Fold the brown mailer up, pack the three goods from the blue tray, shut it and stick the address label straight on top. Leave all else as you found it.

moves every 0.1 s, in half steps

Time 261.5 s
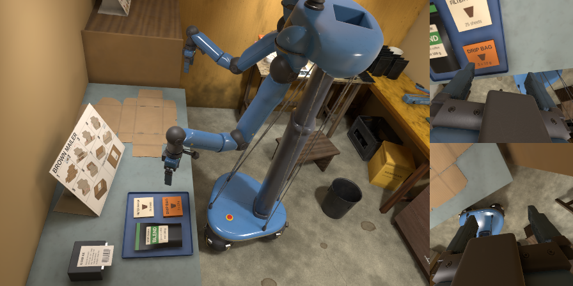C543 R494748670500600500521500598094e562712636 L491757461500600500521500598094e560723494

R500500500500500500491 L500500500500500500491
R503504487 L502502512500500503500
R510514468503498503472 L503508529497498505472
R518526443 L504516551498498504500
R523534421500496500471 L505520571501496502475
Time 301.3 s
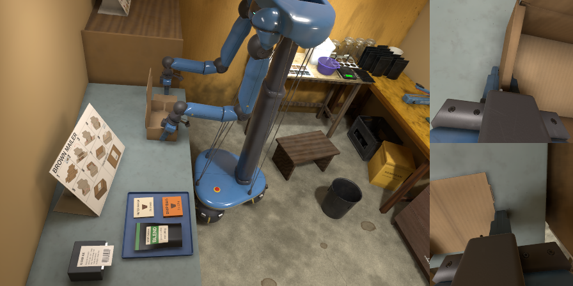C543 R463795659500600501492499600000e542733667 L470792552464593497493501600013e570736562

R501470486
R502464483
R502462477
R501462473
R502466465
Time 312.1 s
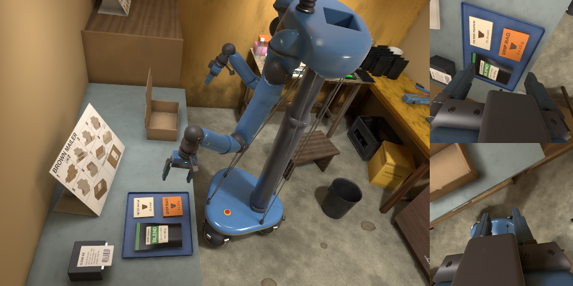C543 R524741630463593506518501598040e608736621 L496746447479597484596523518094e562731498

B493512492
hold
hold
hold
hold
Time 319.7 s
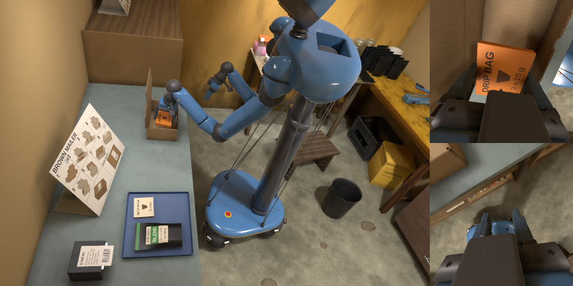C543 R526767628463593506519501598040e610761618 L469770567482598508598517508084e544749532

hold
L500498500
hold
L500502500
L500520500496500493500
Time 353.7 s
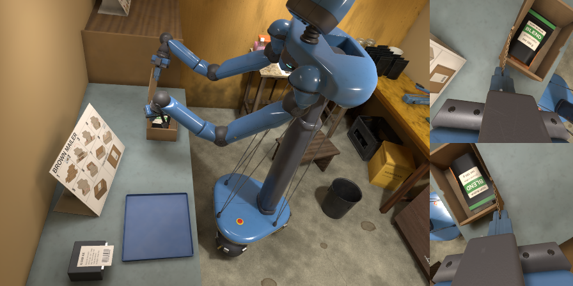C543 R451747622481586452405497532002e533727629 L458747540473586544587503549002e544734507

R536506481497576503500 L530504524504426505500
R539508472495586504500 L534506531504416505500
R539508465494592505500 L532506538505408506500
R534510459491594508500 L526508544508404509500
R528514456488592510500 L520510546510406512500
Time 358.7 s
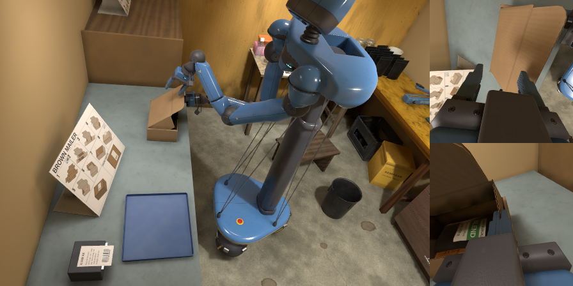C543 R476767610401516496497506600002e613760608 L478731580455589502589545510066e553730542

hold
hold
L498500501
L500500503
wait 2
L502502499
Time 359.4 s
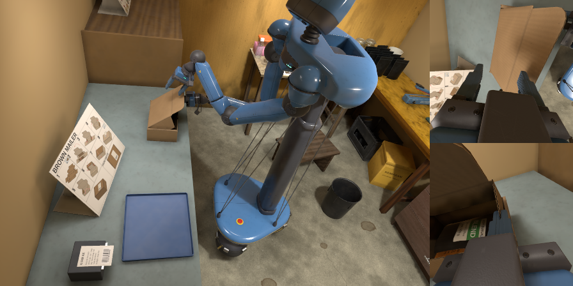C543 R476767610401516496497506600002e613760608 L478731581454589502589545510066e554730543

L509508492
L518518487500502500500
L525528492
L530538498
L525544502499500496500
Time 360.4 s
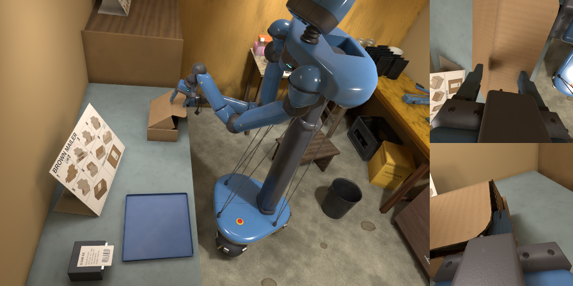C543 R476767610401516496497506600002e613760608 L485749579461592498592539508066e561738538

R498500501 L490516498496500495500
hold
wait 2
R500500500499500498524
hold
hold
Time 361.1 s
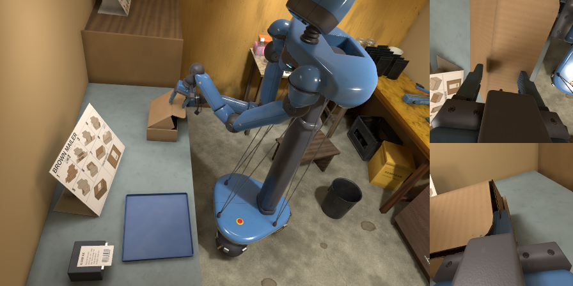C543 R475767610401517496497506600002e613760608 L484751579463593498593537507066e560737539

hold
hold
hold
R515498503
R541494505
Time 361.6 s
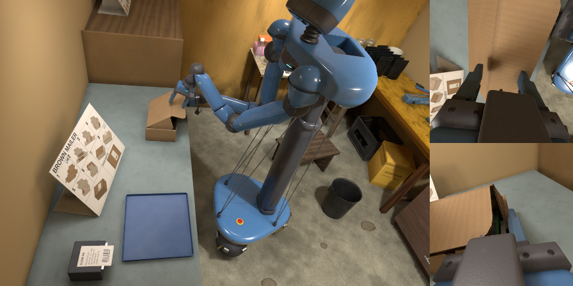C543 R477767610402517496497507600026e614760608 L484751579463593497593537507066e560737539

R555490519503498495500
R555484538510490487500
R539482550516476479497
R520484556523462478500
R502486553532450479500
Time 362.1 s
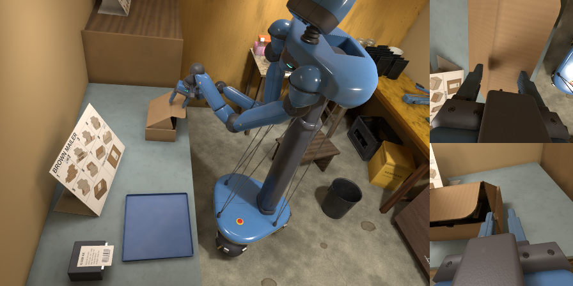C543 R489763621407531482480496598025e616760603 L484751579463593497592537507066e560737539

R489488540542438478491
R476490528547430479485
R446494514545430476500
R416496505543436470494
R397496498541444468500
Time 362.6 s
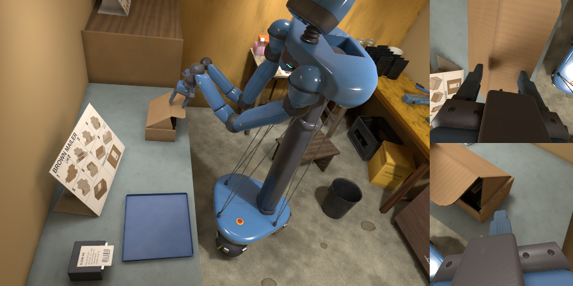C543 R477761627438562452425473561000e578757621 L484751579463593497593537507066e560737539

R384496492537452469500
R382502474536456475500
R387508451536458483500
R409516438530464486500
R435518434522470482500
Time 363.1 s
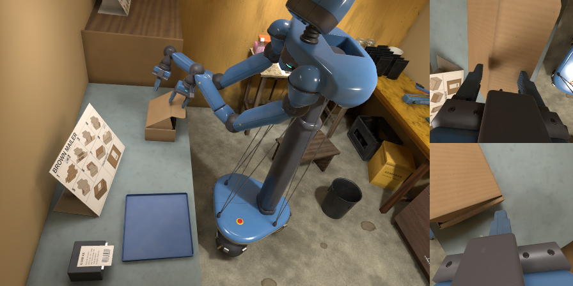C543 R448763618475587458403479516000e538733624 L484751579463593497593537507066e560737539

R451520434517476480500
R467524429513480478500
R486530415511484475500
R500536401509488482500
R507542390509490498500
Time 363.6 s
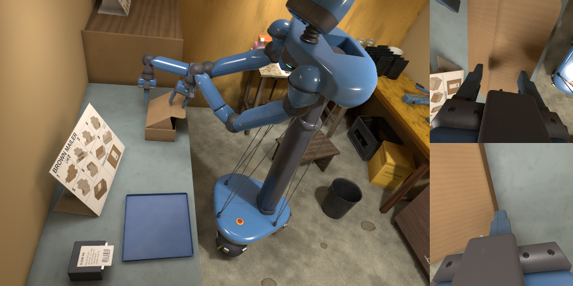C543 R441770595500594466400499495000e521712612 L484751579463593497593537507066e560737539

R516542406506494508500
R527536441502498509500
R524524472498500507500
R518516490
hold
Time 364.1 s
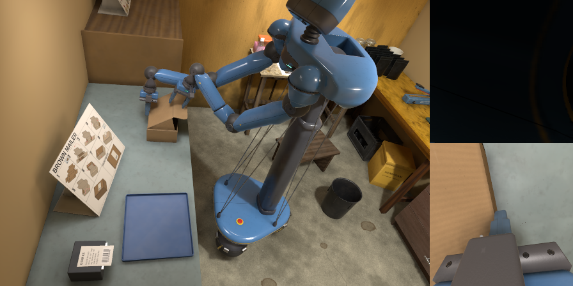C543 R445777581496595469401493492000e527723604 L484751579463593497593537507066e560737539

hold
hold
L492508499
L484516500
L480520498
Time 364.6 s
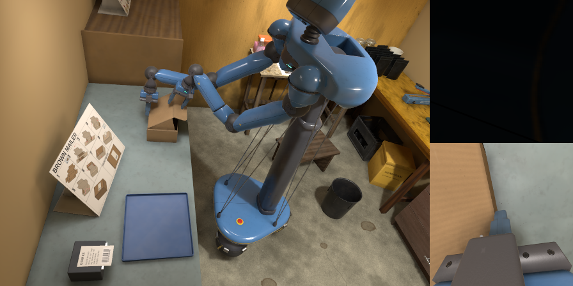C543 R445777581495595468401493492000e528723604 L482753579463593497593537507066e560737538

L477524498
L475526498
L475528498
L475526498
L477524498
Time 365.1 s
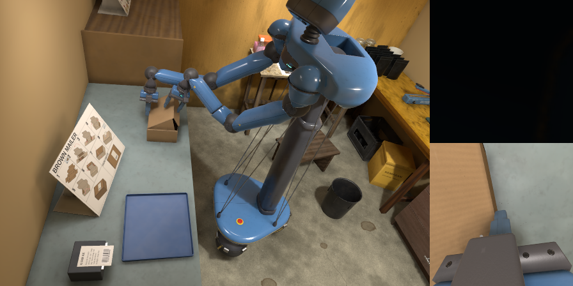C543 R445777581495595468401493492000e528723604 L477759579464593497593536507066e558737537

L482522500
L487520500
L496520501
L503524500
L508528501499500506500
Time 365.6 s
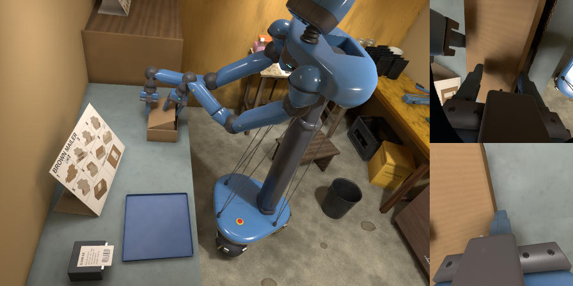C543 R445777581495595468401493492000e528723604 L476765578463593497593537507066e559737537

L514526501499500508514
L514522501501500504500
L511516501502500493515
R503504500500500500500 L517510502502500475500
L521504501502500462500
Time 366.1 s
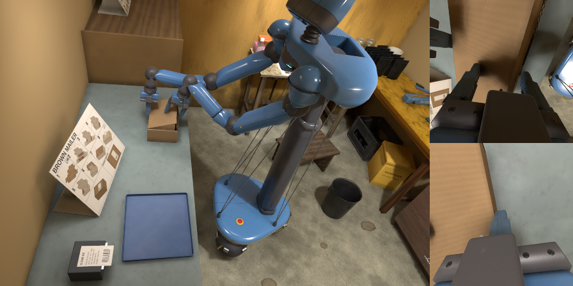C543 R446777581496595468401493492000e528724604 L481769579471596498595529508082e560739536

L516506500502500465500
L511514501503500472500
L508520501504500476500
L506520501502500480500
L503520500500500487500
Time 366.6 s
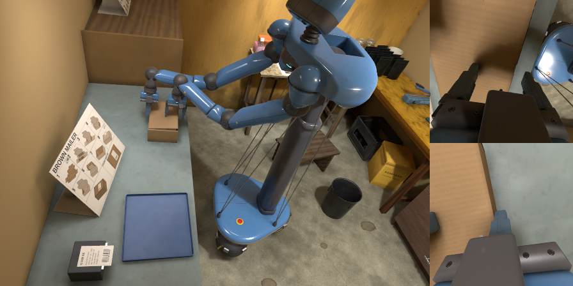C543 R446778581496595468401493492000e528724604 L483773579494600500599506508082e552732537

L503516500501500492500
L503510500
hold
hold
R493488501 L504478499501500502500
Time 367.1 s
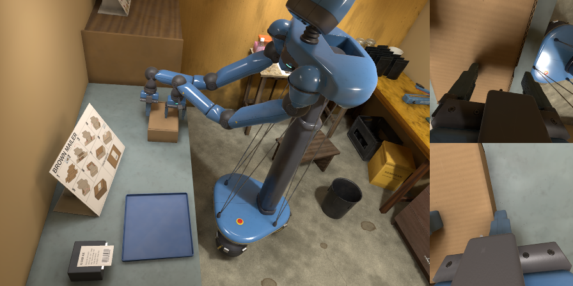C543 R446777581496595468401493492000e528724604 L483774579496600500600504508082e552731537

R486476499500502500510 L504452492504500507491
R486460502502512499508 L496446461509500521500
R490450503500526497513 L493456425512502529481
R495454507500540497500 L492468403509500529500
R502468512502552496511 L488476392505498525490
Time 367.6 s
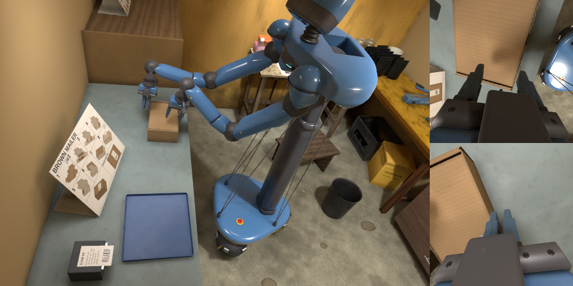C543 R443767582490595470401495516019e527722604 L482762562475597508597524509056e559742527

R510480518502556496500 L485484388498498520500
R520486525499558496506 L483488386494498515492
R537488532499560496500 L485490385492498512500
R551490536501558494505 L484492381491498511495
R562492537502554496500 L483492376489496509500
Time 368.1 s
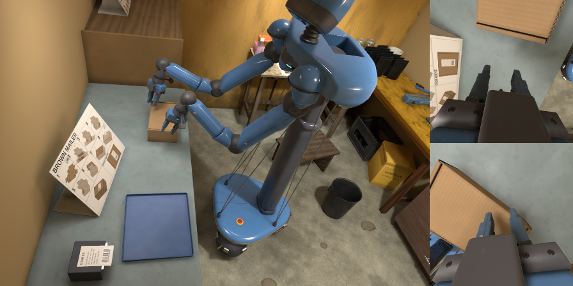C543 R452763590480596479424498565031e537734605 L477759530463593502593537509040e564748514

R570492538502550496503 L485494372490496506500
R573496538500544500500 L483496371488496505500
R573498538498538507500 L482500369488498505500
R575498537498532507500 L482500369491500505500
R576498535499530506504 L482500369494500508500
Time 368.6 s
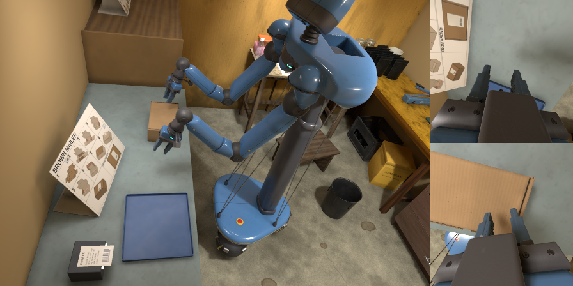C543 R472762600470595488454497589038e555748608 L473759494458591493590542507040e564749501

R576498535498526507500 L481500368495502512500
R575500534498524510500 L482502366496504517500
R575500534499522508500 L482502366497504518500
R575500534499522506500 L482502369497502521500
R577500533499520506500 L479504369498502525500
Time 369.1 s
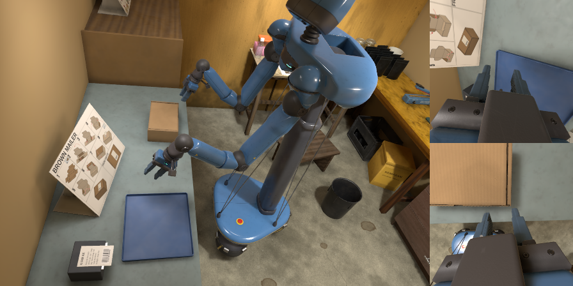C543 R493761609460592494475496597038e575757610 L468760458444582492582557503040e566750487

R575500531499518506500 L479506369499502527500
R574500532499516506500 L479508369500502528500
R572500531500516503503 L479508369502500530500
R566502529501514502500 L480510373502496530500
R555502525501512502500 L481510380502494527500
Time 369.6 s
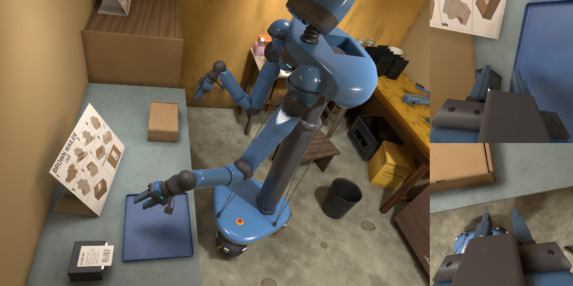C543 R512761618456590500490495599038e596761609 L462763422424565493565576504040e569747473

R541500518500508500500 L484510406502494522500
R527500511500506500500 L489506436503494516500
R514500507 L493504470502496509500
L496500493
hold
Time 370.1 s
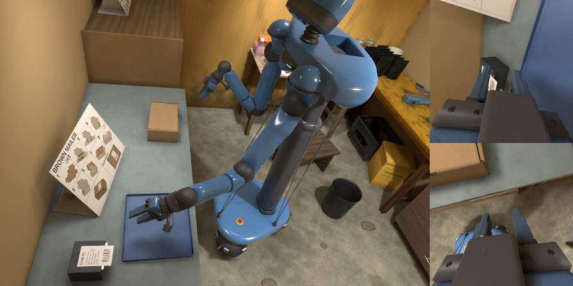C543 R517761620456590502494495600041e602761608 L461764410419558491557582507040e568744466

R500500500 L498498501
hold
hold
hold
B502508500
B504522500
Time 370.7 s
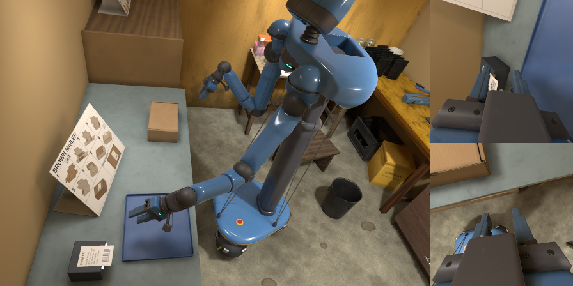C543 R517761619456590501494495600041e602761607 L460763409419557491557582506040e568744465

B506537500
B507546501
B508550501
B507546501
B506536500
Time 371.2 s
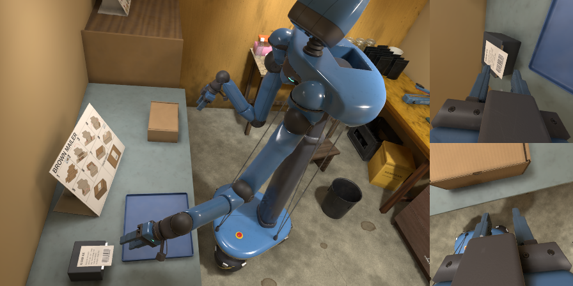C543 R514761591456590502493494600041e600761584 L458765381419558491557582508040e566744441

B504521500
hold
hold
hold
hold
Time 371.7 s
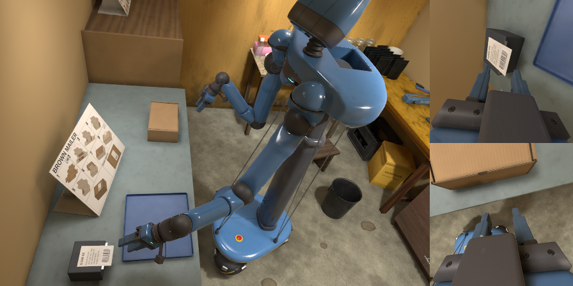C543 R514761591456590501494495600041e599761578 L458763381419558491557582507040e565744436

hold
hold
hold
hold
hold
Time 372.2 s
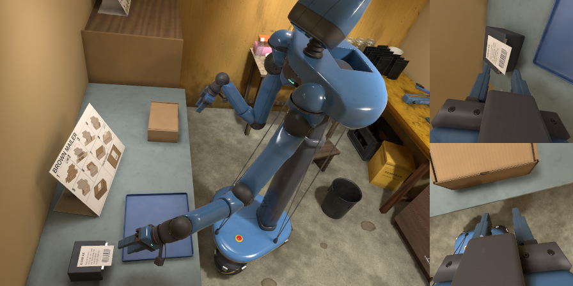C543 R514761589456590502494495600041e599761578 L458764379419558491557582507040e565744436

hold
L499518496499500506500
L496536493499502511500
L489548491498502517500
L481548490497498521500
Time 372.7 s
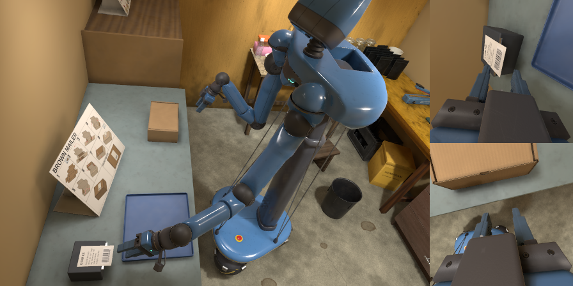C543 R514761589456590502494495600041e599761578 L456772378413549491549587506040e566745436

L475534492497498515500
L468514496498498510495
L466498497
L472494497
L485492497
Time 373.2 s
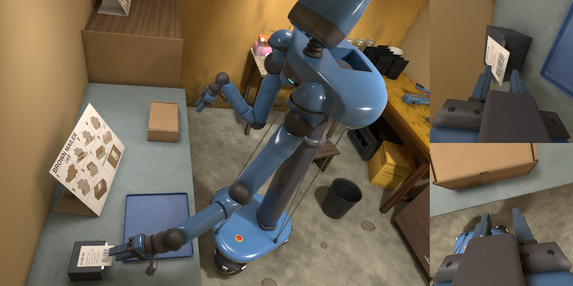C543 R514761590456590502494495600041e599761578 L448774376411543489543590505035e562741434

hold
hold
L501498502500500500496
hold
L500500500500500500496
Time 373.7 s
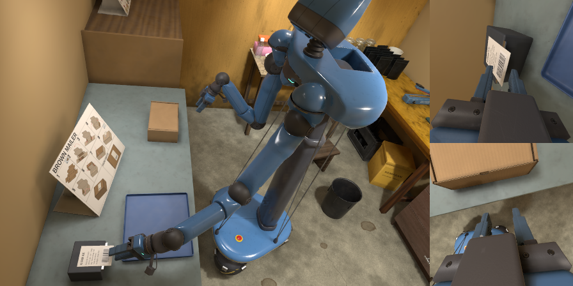C543 R514761590456590502494495600041e599761578 L448774377411544489543590505028e562741434

hold
L500500500500500500496
hold
L500498500500500500496
hold
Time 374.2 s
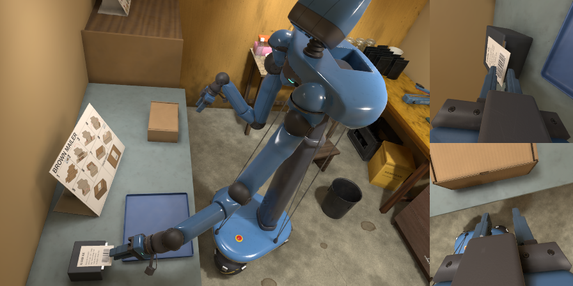C543 R514761590456590502494495600041e599761578 L448774377411544489543590505019e561741434

L500498500500500500496
hold
L500500500500500500496
hold
L500500500500500500497
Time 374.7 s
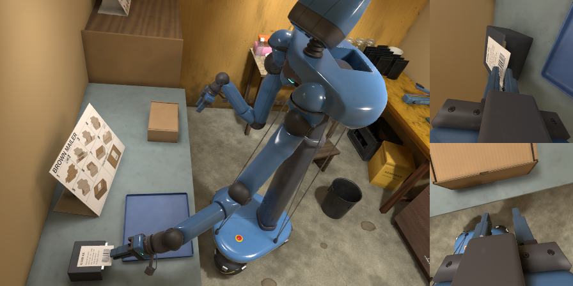C543 R514761590456590502494495600041e599761578 L448774377411544489543590505007e561741434

hold
L500498500500500500497
hold
hold
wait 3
L503498497
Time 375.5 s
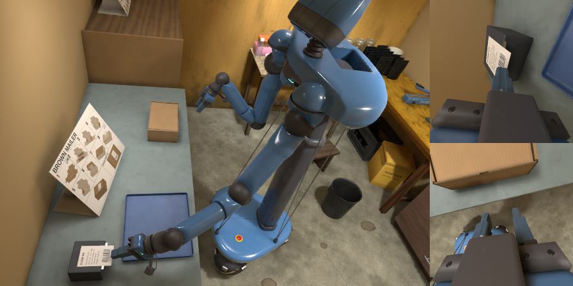C543 R514761590456590502494495600041e599761578 L448774376411544489543590505000e561740434

hold
hold
hold
R494498492 L504480502500500503500
R487498485501500502497 L510460502499500508500
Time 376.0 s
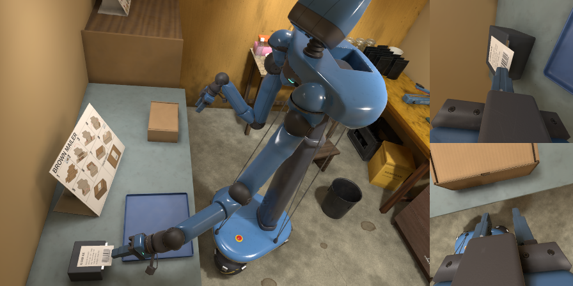C543 R513761588456590502494495600041e598761578 L449771376410542489542591505000e562741434

R481498477 L514450501497500513500
R476498471 L515448503497500515500
R469496463498498501500 L517444502497500518500
R463496458 L521444506498500523500
R462496454499498498500 L528458524497498518500
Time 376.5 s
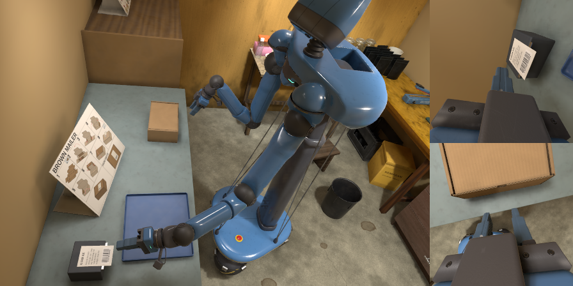C543 R505760579455589502493495600038e592761578 L454756378404527488526596503000e568746437

R460494452499496498500 L533476548497496513500
R459494454 L526488572496496508500
R459496454497498497497 L516494585497496503500
R459496454496498498500 L510498593498496501500
R457496452497498500500 L508500597500496503500
